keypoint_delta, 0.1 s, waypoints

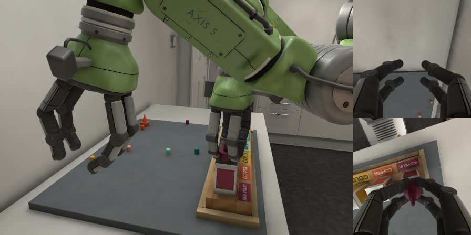R 104 212 447, 0 100 0, -49 0 -87, 6, tips 19 -10 146, 18 12 146, -18 14 147, -18 -13 146. L -120 148 307, -25 97 -2, -95 -24 20, 33, tips 18 24 147, 18 -24 147, -18 -24 146, -18 24 147. Base. Camera 355, 0 31 95, 100 -2 0

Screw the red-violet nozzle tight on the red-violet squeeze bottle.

R500501501501499502498499494t500498500i500502500m500502500r500499500 L500500500496499502504501500i500499500m500500500r500500500 B500500500
